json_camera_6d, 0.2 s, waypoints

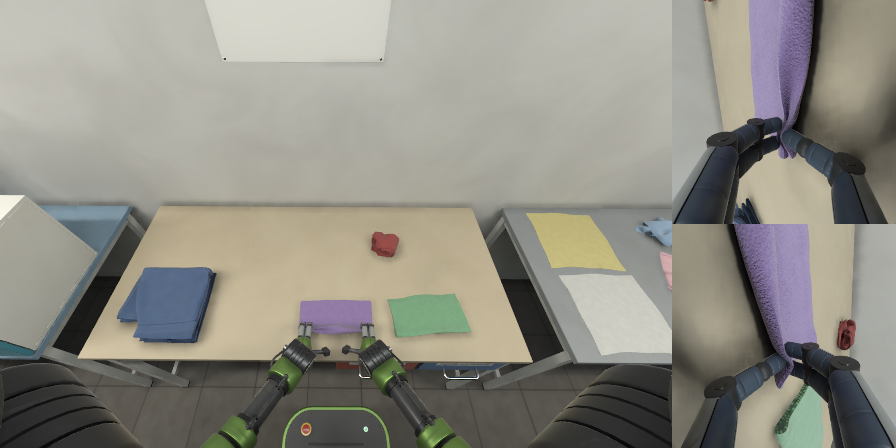R 103 373 963, 0 -24 97, 6 -97 -24, 0, tips 0 -6 142, 12 8 144, -12 8 144. L -103 372 964, 1 -23 97, -6 97 23, 0, tips 0 7 141, 12 -10 146, -12 -10 146. Base. Head 0 52. Camera 1797, 0 -62 -78
{"right": {"position": [0.103, 0.373, 0.963], "rotation": [-0.998, -0.062, -0.013, 0.063, -0.969, -0.238], "gripper": 0.000, "thumb": [0.000, -0.006, 0.142], "index": [0.012, 0.008, 0.144], "middle": [-0.012, 0.008, 0.144]}, "left": {"position": [-0.103, 0.372, 0.964], "rotation": [0.998, 0.058, 0.006, -0.058, 0.970, 0.235], "gripper": 0.000, "thumb": [0.000, 0.007, 0.141], "index": [0.012, -0.010, 0.146], "middle": [-0.012, -0.010, 0.146]}, "base": [0.000, 0.000, 0.000], "head": [0.001, 0.900]}

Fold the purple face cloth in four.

{"right": {"position": [0.104, 0.373, 0.960], "rotation": [-0.998, -0.057, -0.006, 0.056, -0.970, -0.238], "gripper": 0.000, "thumb": [0.000, -0.003, 0.139], "index": [0.012, 0.005, 0.142], "middle": [-0.012, 0.005, 0.142]}, "left": {"position": [-0.103, 0.372, 0.961], "rotation": [0.998, 0.059, 0.006, -0.059, 0.970, 0.235], "gripper": 0.000, "thumb": [0.000, 0.004, 0.139], "index": [0.012, -0.005, 0.142], "middle": [-0.012, -0.005, 0.142]}, "base": [0.000, 0.000, 0.000], "head": [0.004, 0.901]}
